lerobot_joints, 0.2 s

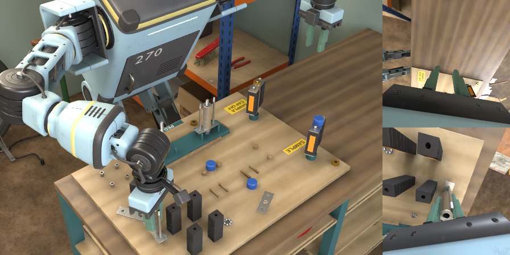R joints 131 51 -108 84 99 -82 6, 573 -354 906, 0 0 -100, 45 -90 0, 22. L joints 154 60 -106 114 112 -97 -36, 436 299 1058, 0 0 -100, 100 1 0, 32. Torso joints 381. Base. Camera 1187 -723 1762, -61 47 -64, 61 79 0
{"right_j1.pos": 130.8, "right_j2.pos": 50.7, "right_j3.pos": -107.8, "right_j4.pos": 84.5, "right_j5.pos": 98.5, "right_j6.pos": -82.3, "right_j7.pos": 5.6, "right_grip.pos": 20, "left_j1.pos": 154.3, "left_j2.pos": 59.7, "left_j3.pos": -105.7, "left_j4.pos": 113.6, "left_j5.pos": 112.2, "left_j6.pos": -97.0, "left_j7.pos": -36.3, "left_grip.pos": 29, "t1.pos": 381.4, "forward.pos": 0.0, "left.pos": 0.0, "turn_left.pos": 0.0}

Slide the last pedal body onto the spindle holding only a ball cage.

{"right_j1.pos": 136.8, "right_j2.pos": 50.9, "right_j3.pos": -107.3, "right_j4.pos": 85.8, "right_j5.pos": 101.5, "right_j6.pos": -87.5, "right_j7.pos": 3.5, "right_grip.pos": 0, "left_j1.pos": 154.5, "left_j2.pos": 59.8, "left_j3.pos": -105.5, "left_j4.pos": 113.6, "left_j5.pos": 112.3, "left_j6.pos": -97.2, "left_j7.pos": -36.3, "left_grip.pos": 29, "t1.pos": 380.2, "forward.pos": 0.0, "left.pos": -0.1, "turn_left.pos": 0.0}
